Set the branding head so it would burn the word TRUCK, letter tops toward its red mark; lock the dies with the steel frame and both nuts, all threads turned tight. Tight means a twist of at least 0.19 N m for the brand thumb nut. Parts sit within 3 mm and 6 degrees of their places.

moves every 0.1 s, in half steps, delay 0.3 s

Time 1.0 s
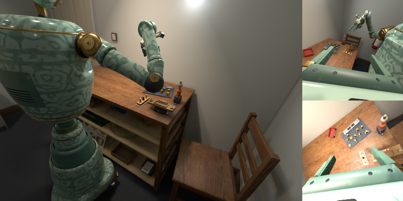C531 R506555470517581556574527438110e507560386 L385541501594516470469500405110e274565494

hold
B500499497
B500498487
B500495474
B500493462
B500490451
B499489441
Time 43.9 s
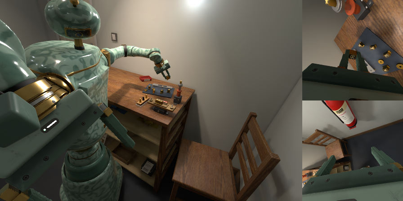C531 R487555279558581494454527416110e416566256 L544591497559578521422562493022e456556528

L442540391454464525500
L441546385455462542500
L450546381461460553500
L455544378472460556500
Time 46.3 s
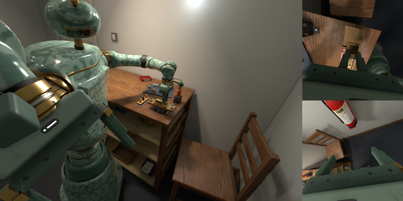C531 R487555279558581494454527416110e416566256 L529615438500600500448500414022e492567500

L500508500500498500500
L500506500
L500502500500500500500
hold
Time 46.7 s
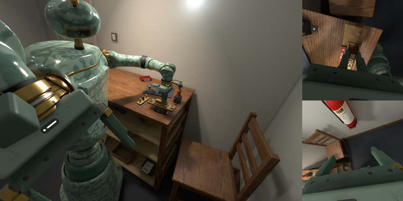C531 R487555279558581494454527416110e416566256 L529617439500600500449500414022e491568500

hold
L498504500500500500510
L498504500500500500506
hold
L500498500
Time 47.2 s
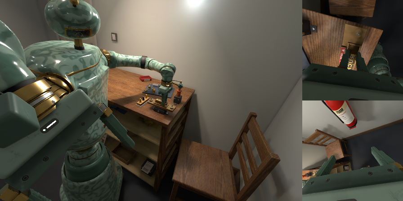C531 R487555279558581494454527416110e416566256 L529617438500600500449500414026e491569500

L500488500
L500472500500498500500
L502458508499484494500
L504452522497462484500
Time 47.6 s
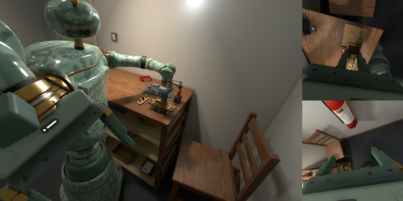C531 R487555279558581494454527416110e416566256 L529617438500600500449500414028e491568500

L508460539495444474500
L509474555491436467500
L511488563489434464500
L511492567486432462500
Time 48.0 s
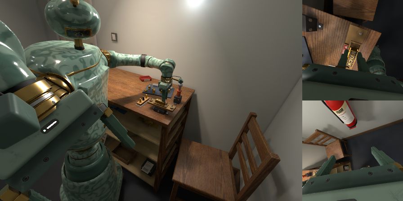C531 R488555279558581494454527416110e416566256 L530609441508600499466502406028e488566505

L511492565483432465503
L509490566481430465500
L507490564480430471500
L507488564475430478500
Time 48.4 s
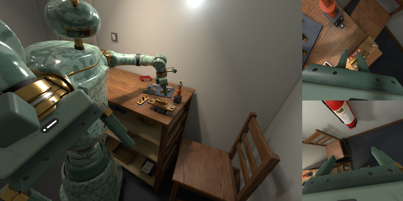C531 R487555279558581494454527416110e416566256 L532606455534594500514495401028e475569517

L505490566472428483500
L503498567471426489500
L501508565469426496500
L498518562467428500500
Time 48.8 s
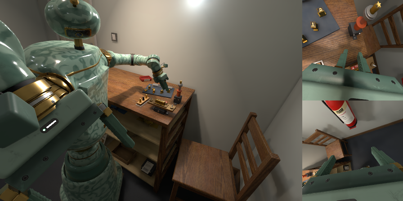C531 R487555279558581494454527416110e416566256 L534604468550586506557472423031e464570523

L496524562469428508500
L496524560469432516500
L494522560470432522500
L491520559473432526500
